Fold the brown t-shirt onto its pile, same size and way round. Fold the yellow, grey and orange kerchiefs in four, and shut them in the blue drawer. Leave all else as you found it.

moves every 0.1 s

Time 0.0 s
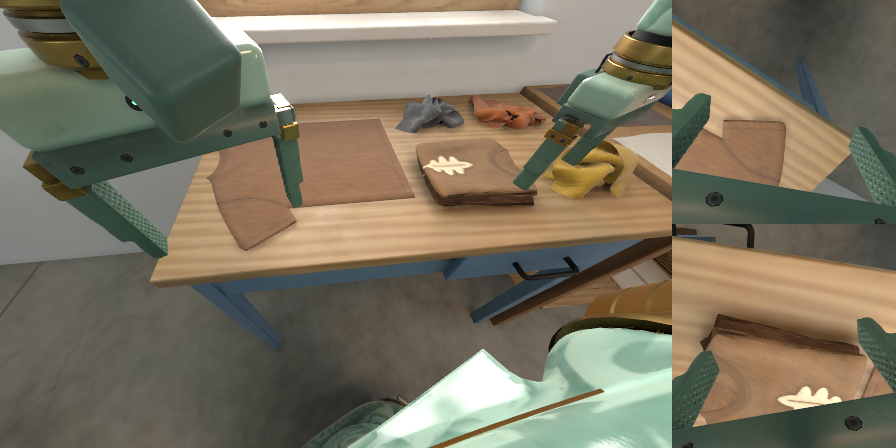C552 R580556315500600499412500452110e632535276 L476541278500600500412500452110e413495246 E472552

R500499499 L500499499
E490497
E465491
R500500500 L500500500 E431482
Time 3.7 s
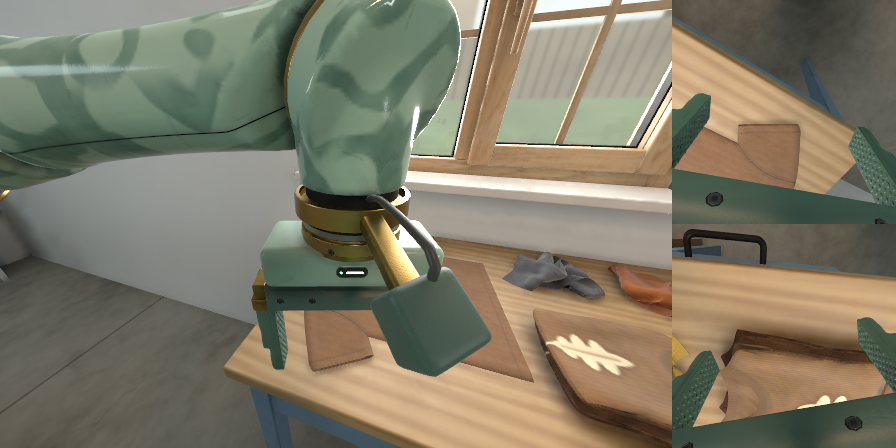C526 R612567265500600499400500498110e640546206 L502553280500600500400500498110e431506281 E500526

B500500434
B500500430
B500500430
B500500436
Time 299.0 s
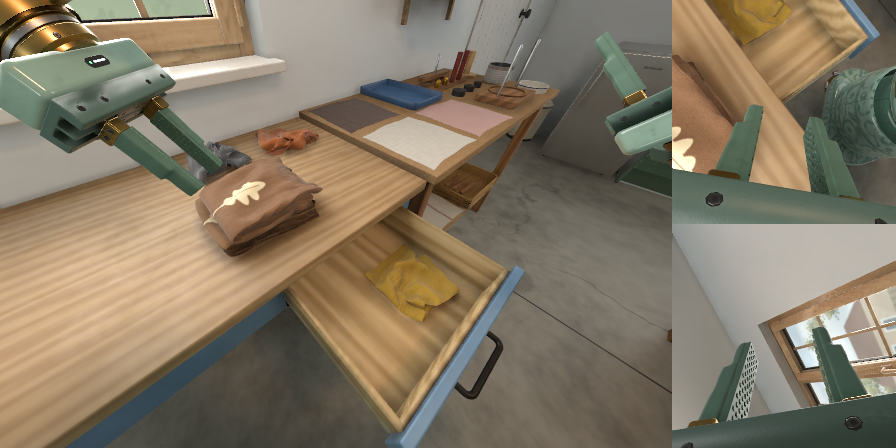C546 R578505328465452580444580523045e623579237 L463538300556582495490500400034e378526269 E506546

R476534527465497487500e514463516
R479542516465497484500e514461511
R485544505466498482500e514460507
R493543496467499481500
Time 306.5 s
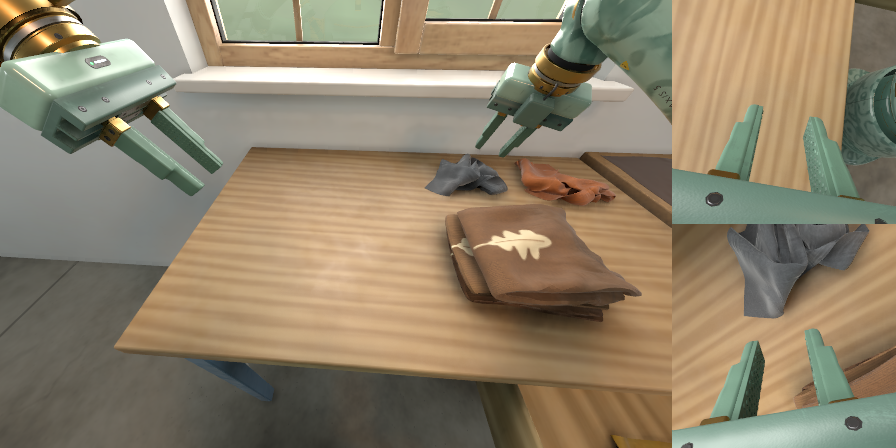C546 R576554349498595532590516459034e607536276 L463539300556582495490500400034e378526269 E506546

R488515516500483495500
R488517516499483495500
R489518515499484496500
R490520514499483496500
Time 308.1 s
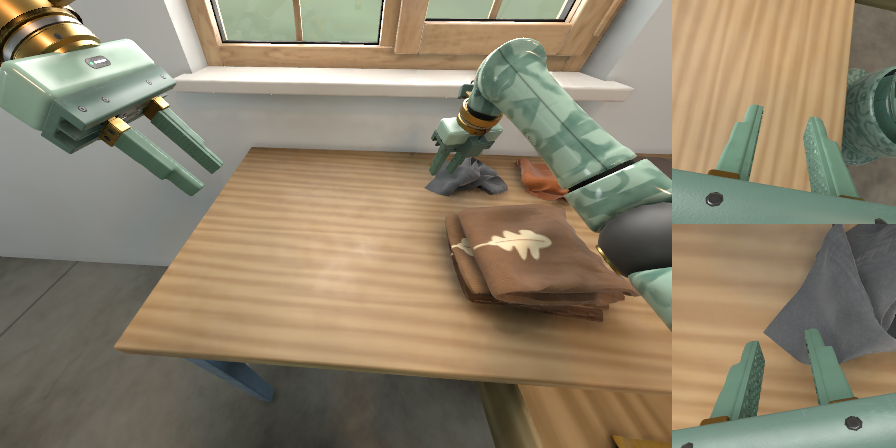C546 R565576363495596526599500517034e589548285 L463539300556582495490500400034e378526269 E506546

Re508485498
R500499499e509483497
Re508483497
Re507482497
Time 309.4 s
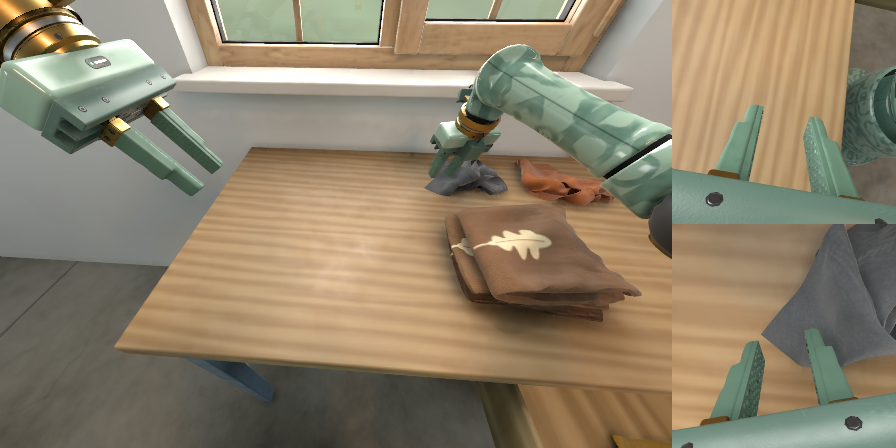C546 R566578363495596526599500517034e594538283 L463539300556582495490500400034e378526269 E506546

R502512502
R502513502
R502513501
R502511501
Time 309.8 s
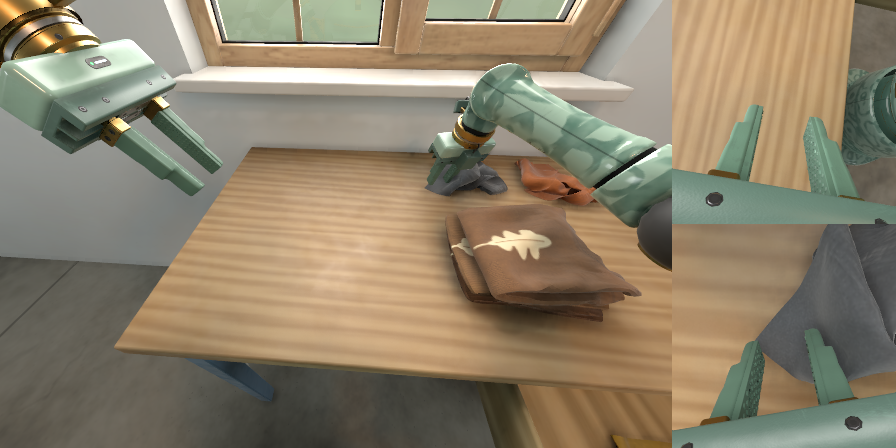C546 R567584364495596526599500517034e594541283 L463539300556582495490500400034e378526269 E506546

R502507501
R501505500
hold
hold
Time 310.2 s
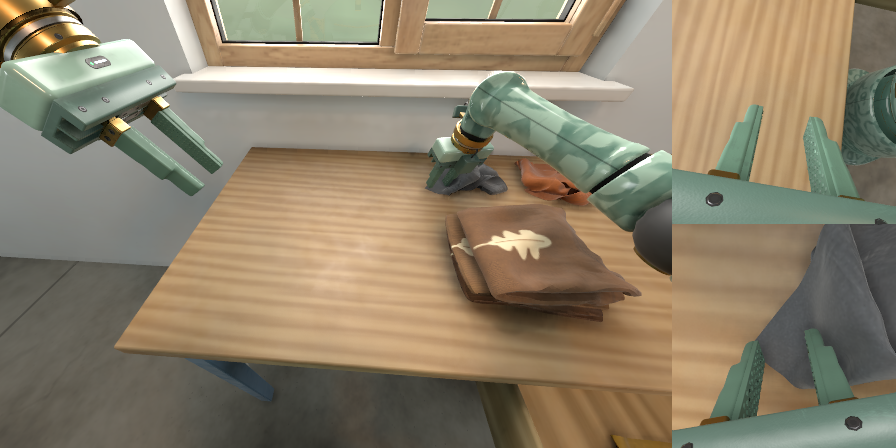C546 R567586364495596526599500517034e594543283 L463539300556582495490500400034e378526269 E506546

R500499500
hold
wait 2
R500501499
R500502500
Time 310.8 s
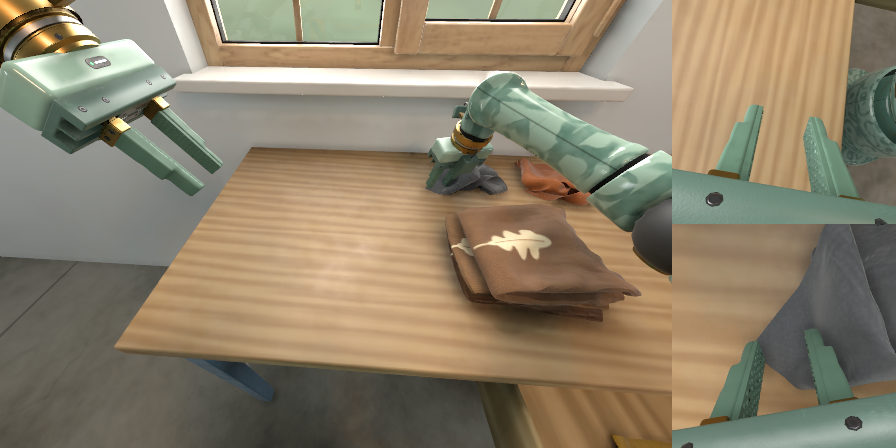C546 R567586365495596526599500517034e594543283 L463539300556582495490500400034e378526269 E506546

R500502500
R499502500
R500502500
R500503501
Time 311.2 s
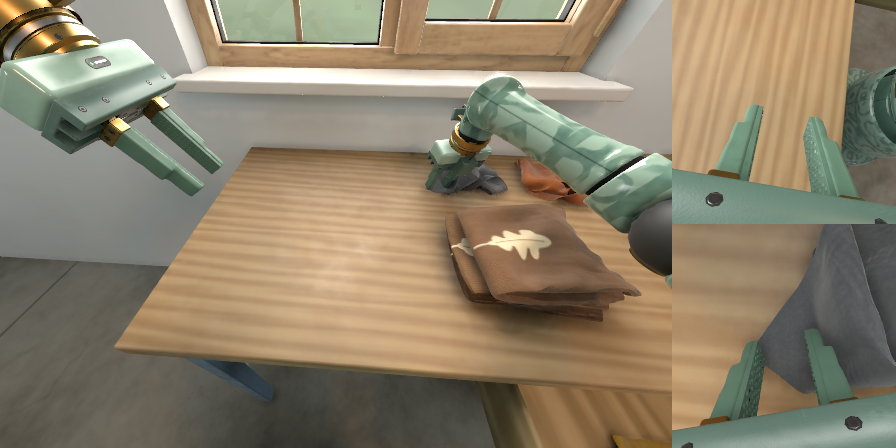C546 R567587365495596526599500517034e593543283 L463539300556582495490500400034e378526269 E506546

R500503501
R500503500
hold
R500503500500500500496
hold
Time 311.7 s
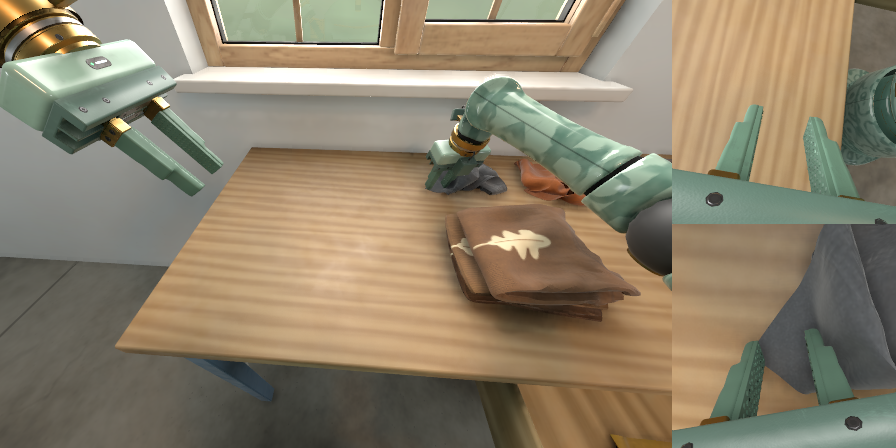C546 R567587365496596527599500517030e593543284 L463539300556582495490500400034e378526269 E506546

hold
hold
R500503500500500500495
hold
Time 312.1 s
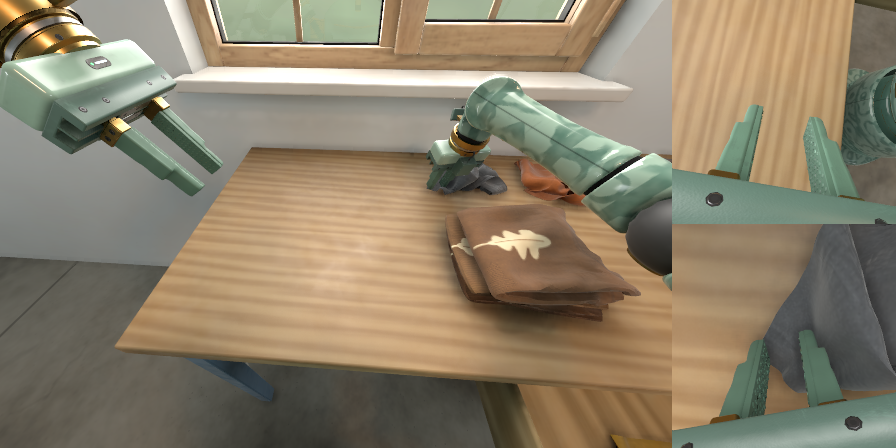C546 R567587365496596527599499517025e593543284 L463539300556582495490500400034e378526269 E506546

R500502499499500501496
hold
R500503500500500500496
hold
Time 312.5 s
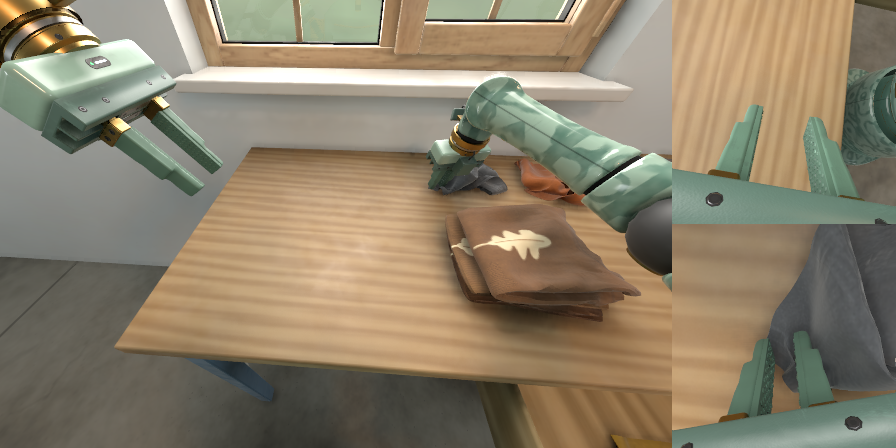C546 R567587365496596526599500517017e593543284 L463539300556582495490500400034e378526269 E506546

hold
hold
R500502499500500500495
R500503500
R500503500500500501494
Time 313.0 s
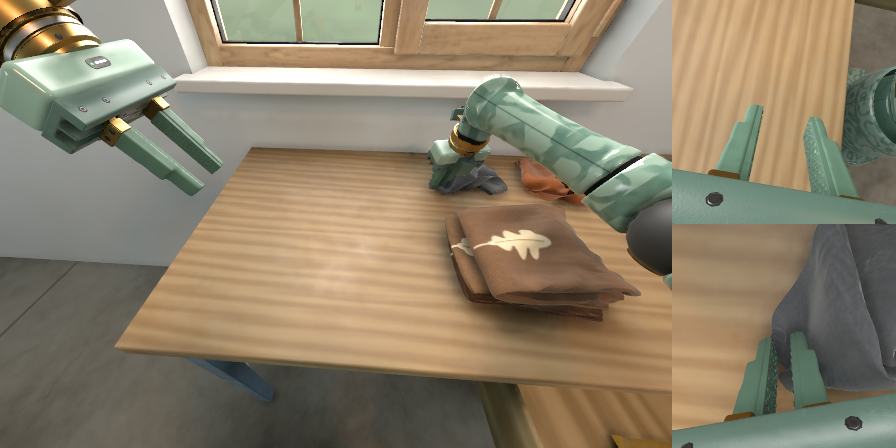C546 R567587365496596527599499517012e593543284 L463539300556582495490500400034e378526269 E506546

R500503499500500501494
R500503499499500500495
hold
hold
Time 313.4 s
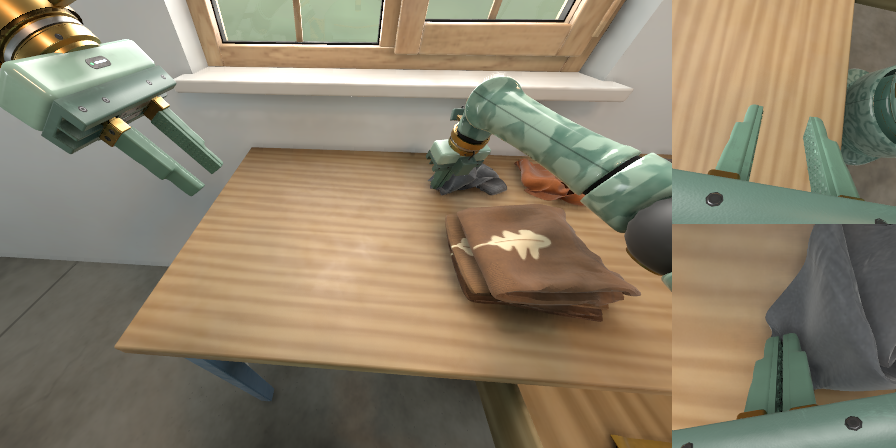C546 R567587365496596526599500517002e593543284 L463539300556582495490500400034e378526269 E506546

hold
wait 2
R500496500501500500500
R499492499502501501500
R498484499503502501500
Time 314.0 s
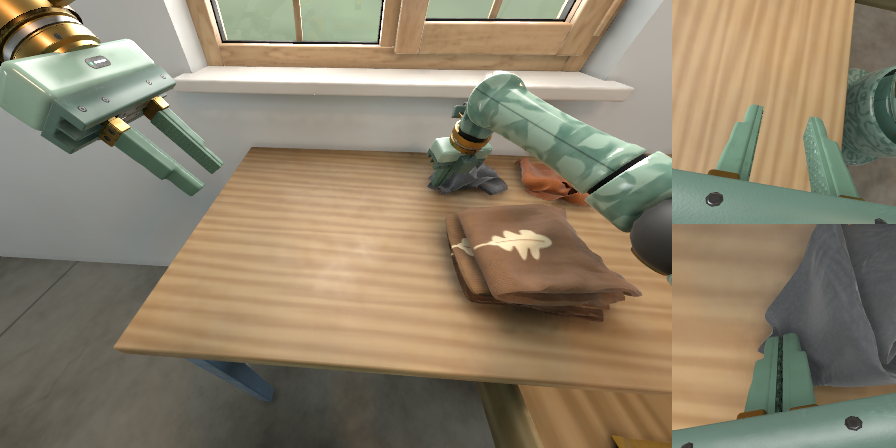C546 R567586365496596527599500516002e594543283 L463539300556582494490500400034e378526269 E506546

R497476498504502501500
R496470498504503501500
R495468498505504501500
R493466498507507503500
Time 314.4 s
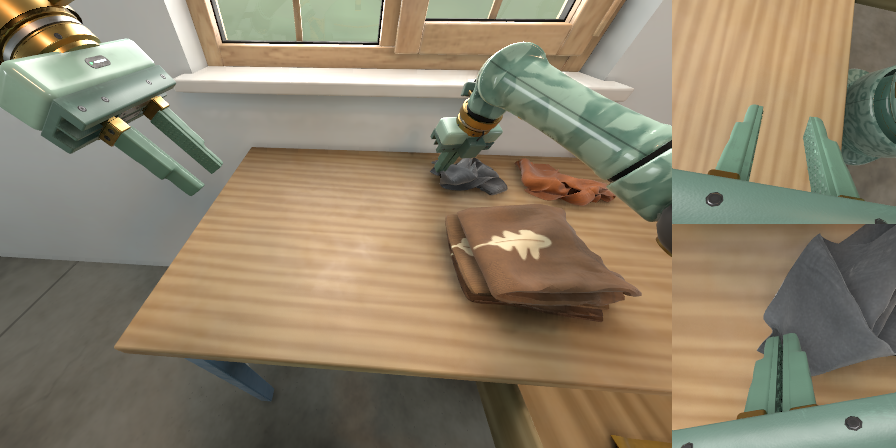C546 R565575365495594534599501512002e596539282 L463539300556582495490500400034e378526269 E506546

R492466497508510504500
R492466498508512505500
R491466498508512505500
R489466498508512505500
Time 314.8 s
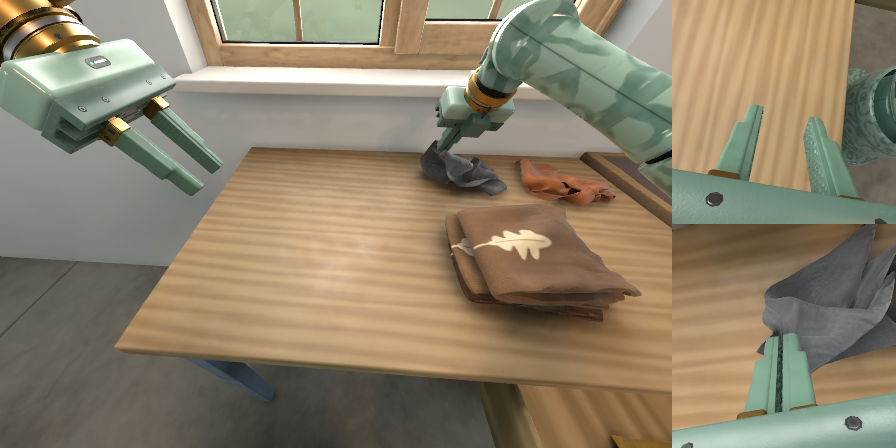C546 R561559364496588547600508495002e599533281 L463539300556582495490500400034e378526269 E506546

R489466497508512505500
R488467497509512505500
R488467497509512505500e500483497
R488467497508512506500
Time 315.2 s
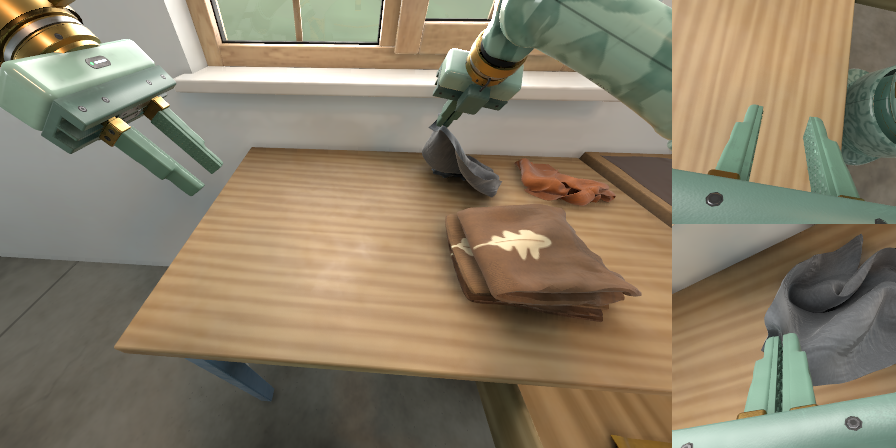C546 R556545363499582558596517479002e599527280 L463539300556582495490500400034e378526269 E506546

R488467496508511508500
R487468496508511509500
R487468496508511510500
R485467495508511511500
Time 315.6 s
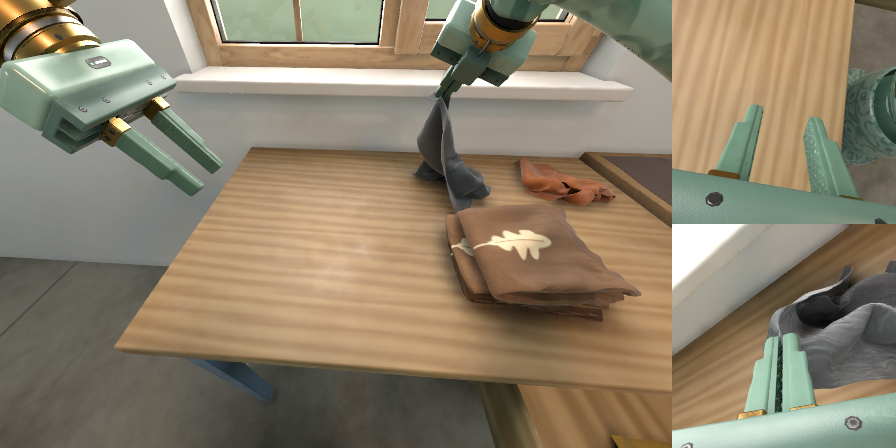C546 R551531362498574567588533466002e598521279 L463539300556582495490500400034e378526269 E506546

R485467495508511512500
R485467495508511511500
R485467494508511511500
R485468493508511511500
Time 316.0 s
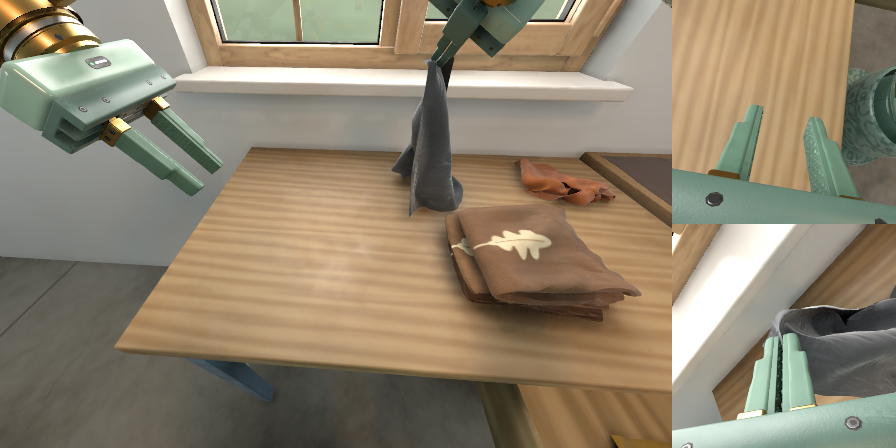C546 R544518360498566576575551458002e595515279 L463539300556582495490500400034e378526269 E506546

R486468493508511511500
R486469492508511511500
R485470491508511511500
R486470490508510511500
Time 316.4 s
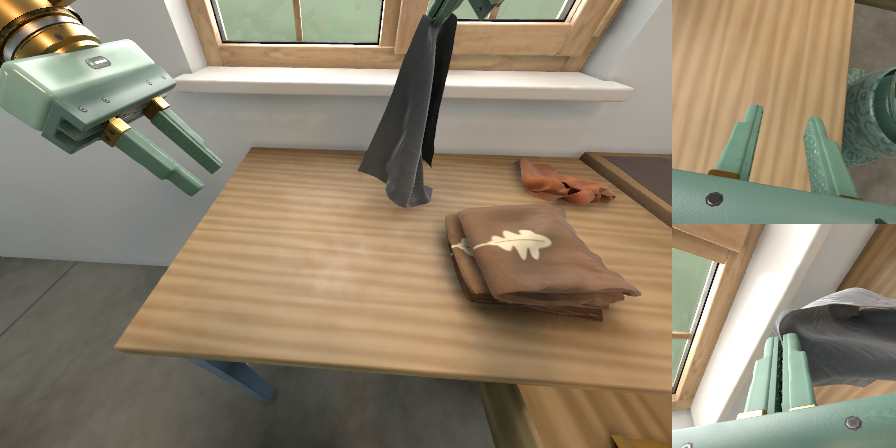C546 R538505357501556583558567454002e591508278 L463539300556582495490500400034e378526269 E506546

R487470490507509511500
R487470488506509511500
R486470486505508511500
R485469484505507511500
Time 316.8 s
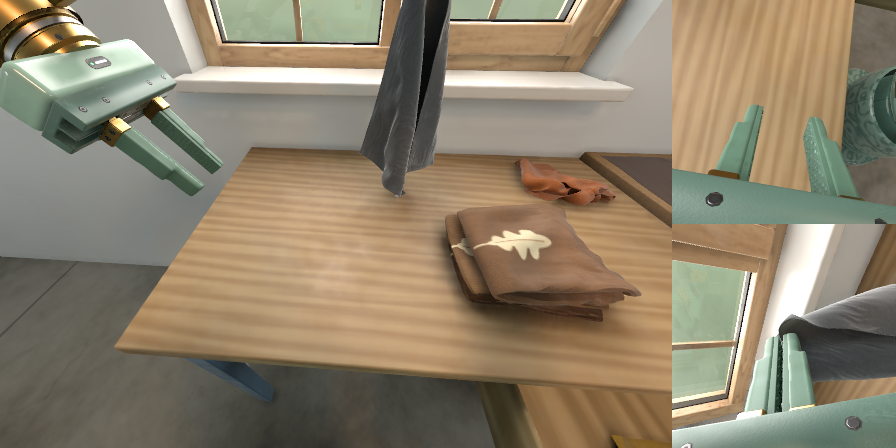C546 R533494352503550586543577453002e587501276 L463539300556582495490500400034e378526269 E506546

R486469483505507510500
R486471481504507510500
R487472480504507511500
R488474479505507511500
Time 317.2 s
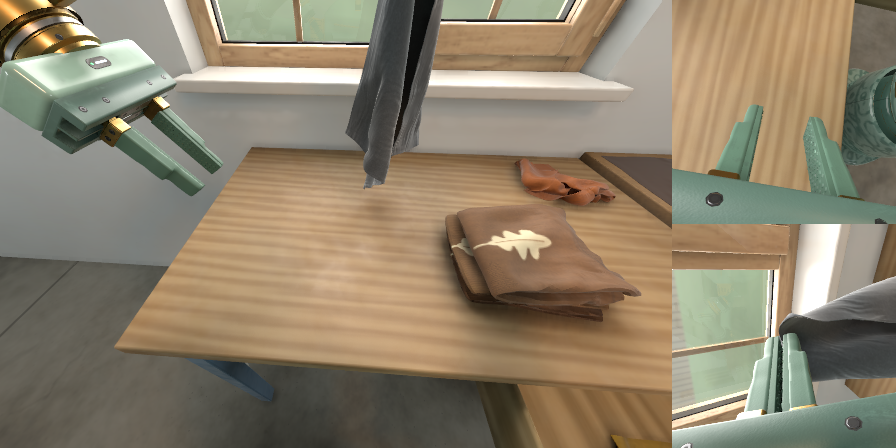C546 R527480344505545589523586455002e582493273 L463539300556582495490500400034e378526269 E506546

R490477477505508511500
R492481476504507509500
R494484475503506508500
R495486472502504508500e498488489
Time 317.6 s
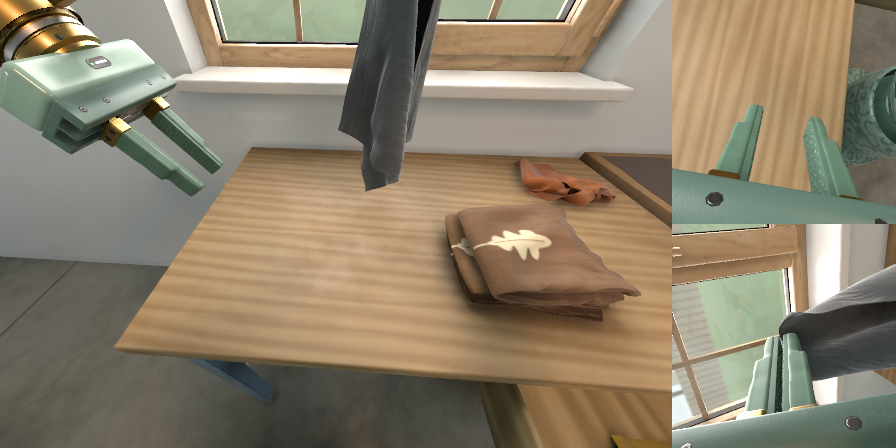C546 R524473335507541591509591459002e579486267 L463539300556582495490500400034e378526269 E506546

R495488469501503507500e499490490
R496491470500502505500e499492492
R497493473500502504500e499493493
R498495479500502504500e500494494
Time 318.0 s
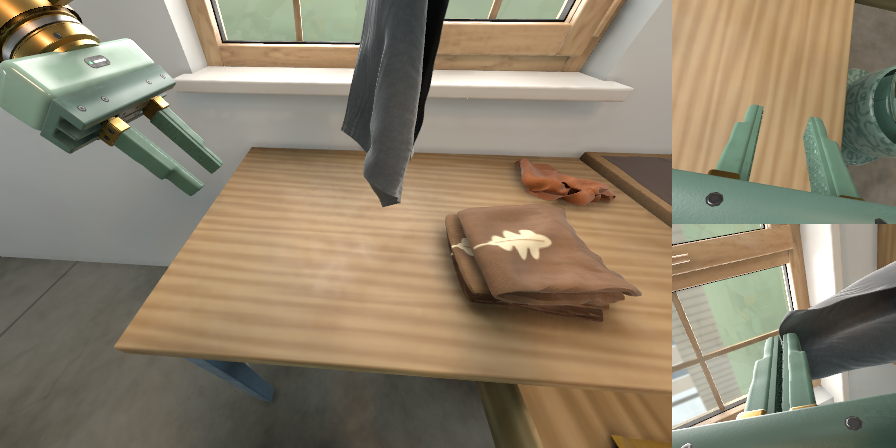C546 R522469322507541591499591459002e579482264 L463539300556582495490500400034e378526269 E506546

R498497485
R499499491500501501500
hold
hold
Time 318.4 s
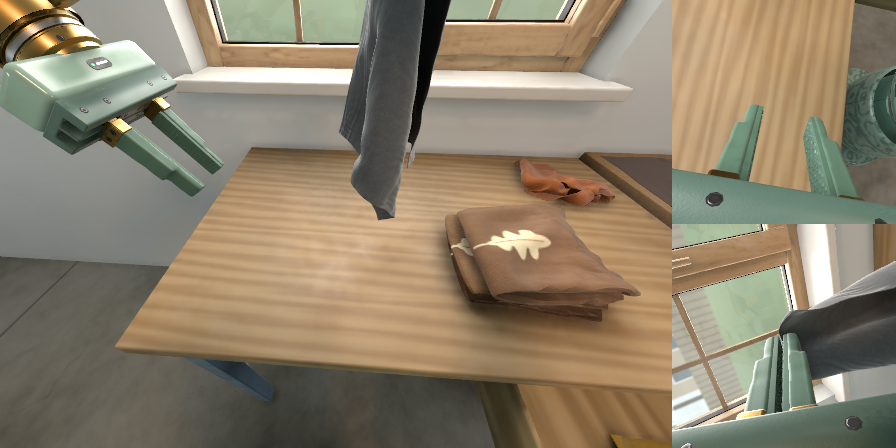C546 R521469319507541591497591459002e579481262 L463539300556582495490500400034e378526269 E506546

hold
hold
E499496
E496476
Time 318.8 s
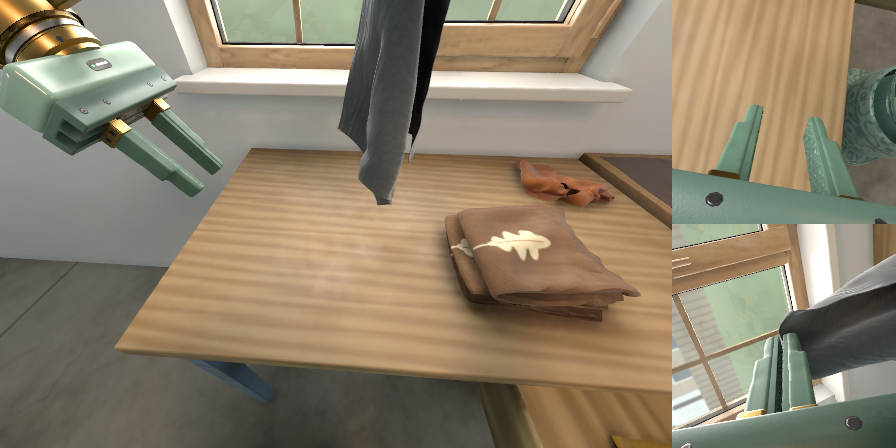C545 R521469319507541591497591459002e579481262 L463539300556582495490500400034e378526269 E506545

R500499499 E490446
E485415
E481397
E482400
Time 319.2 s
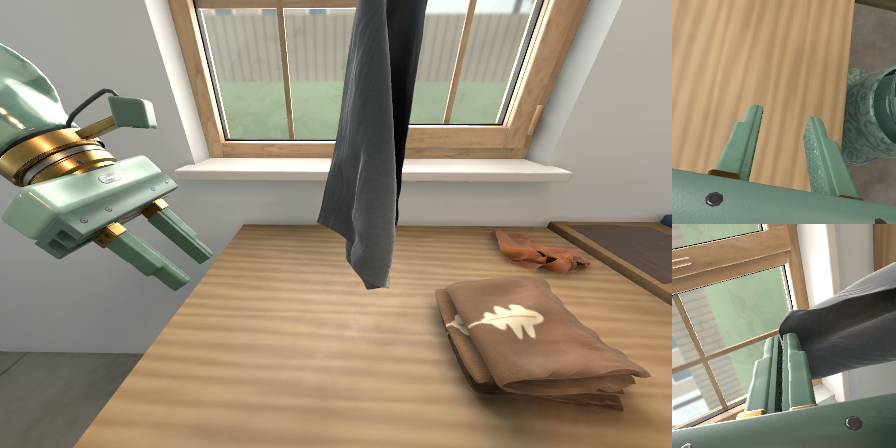C526 R515478318502541591500591459002e577489264 L458548295557582498496500400034e376535259 E502526

E486425
hold
hold
hold
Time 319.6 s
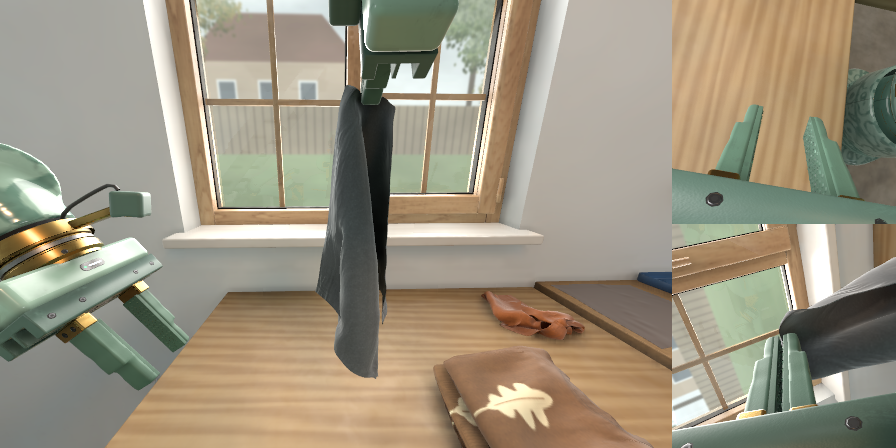C514 R512483318498541591501591459002e575495267 L456553294557582500500500400034e374541254 E500515

hold
hold
hold
hold
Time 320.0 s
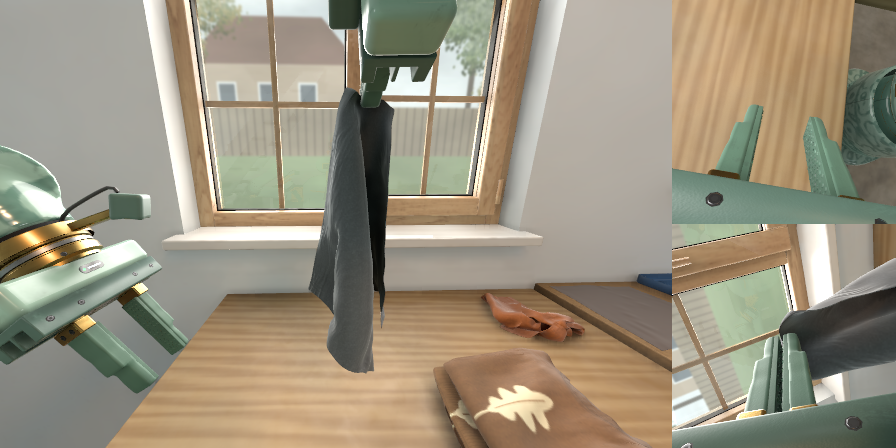C514 R512483318498541591501591459002e575495267 L456553294557582500500500400034e374541254 E500514

hold
hold
hold
hold
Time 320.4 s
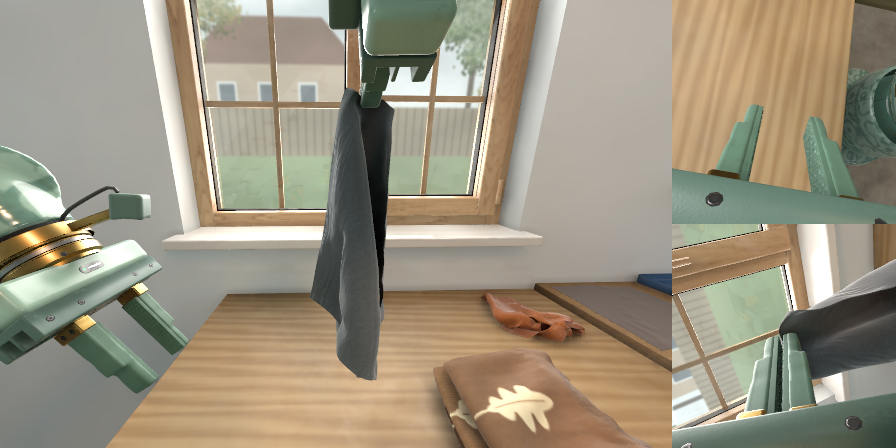C514 R512483318498541591501591459002e575495267 L456553294557582500500500400034e374541254 E500514

hold
hold
hold
hold
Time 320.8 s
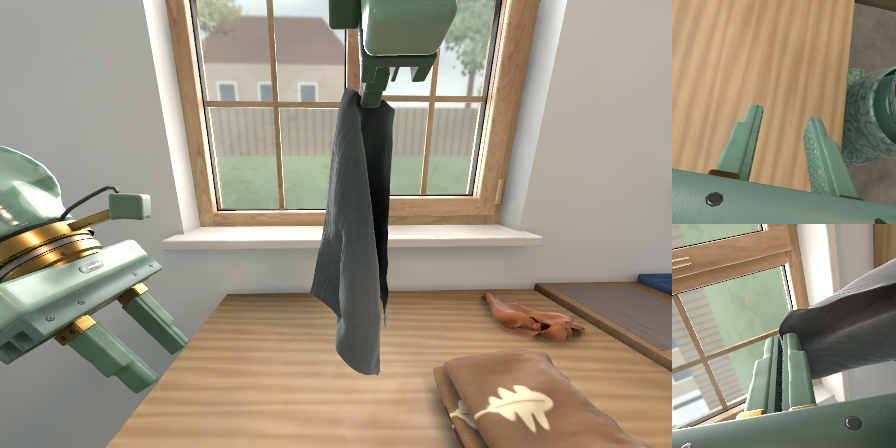C514 R512483318498541591501591459002e575495267 L456553294557582500500500400034e374541254 E500514

hold
hold
hold
hold
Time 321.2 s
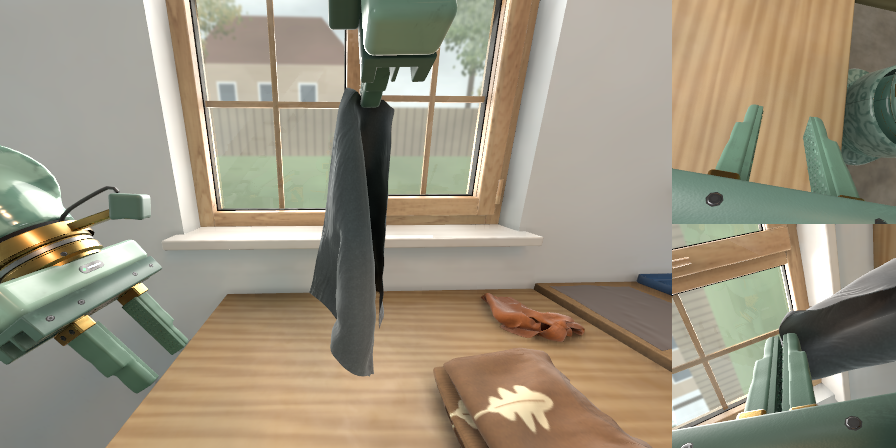C514 R512483318498541591501591459002e575495267 L456553294557582500500500400034e374541254 E500514

hold
hold
hold
hold
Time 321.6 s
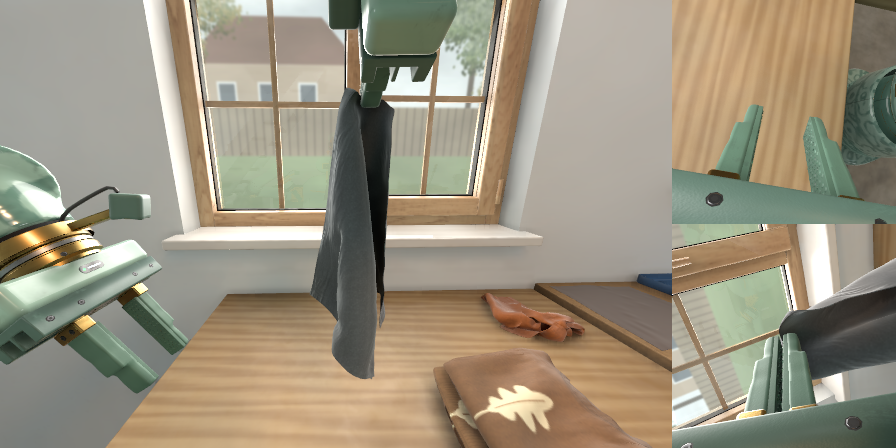C514 R512483318498541591501591459002e575495267 L456553294557582500500500400034e374541254 E500514

hold
hold
hold
hold
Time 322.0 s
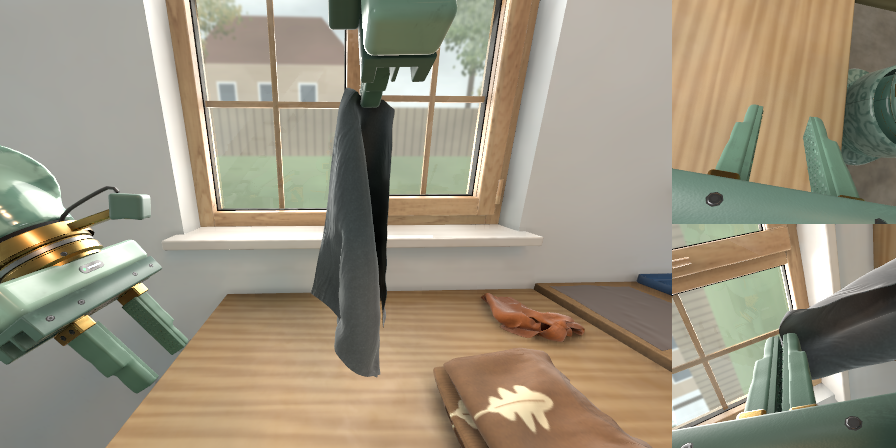C514 R512483318498541591501591459002e575495267 L456553294557582500500500400034e374541254 E500514

hold
hold
hold
hold
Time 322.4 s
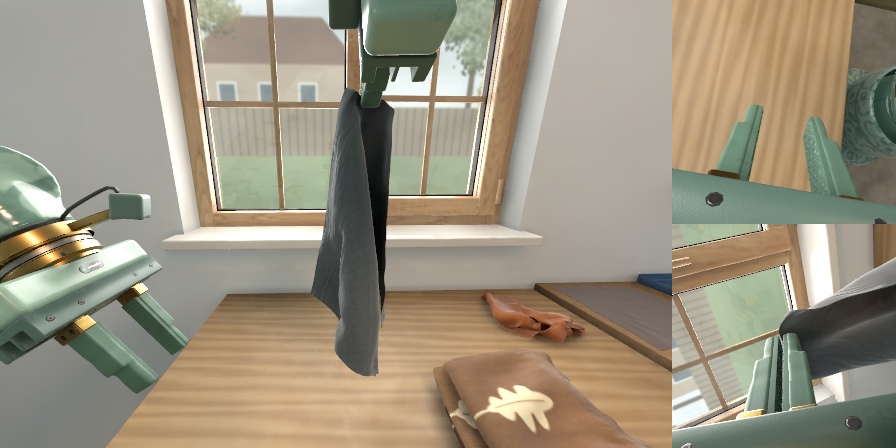C514 R512483318498541591501591459002e575495267 L456553294557582500500500400034e374541254 E500514

hold
hold
hold
hold
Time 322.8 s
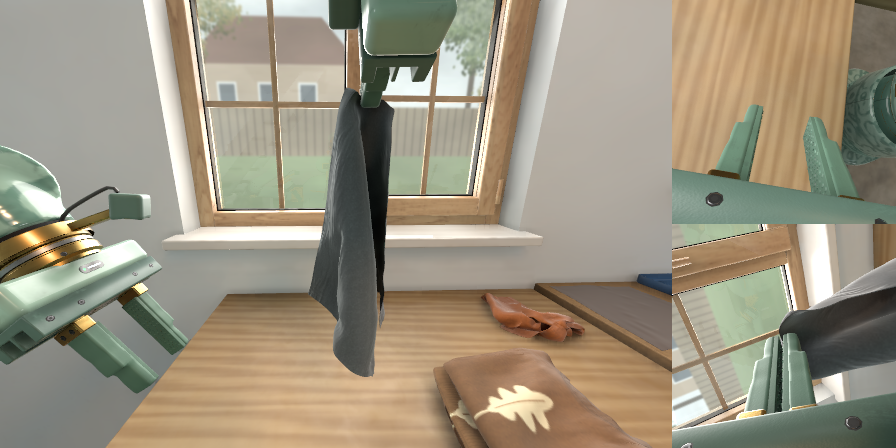C514 R512483318498541591501591459002e575495267 L456553294557582500500500400034e374541254 E500514

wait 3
L501499503500501498500
L503499508500501496500
L505499514499502493500
L507498518499503490500
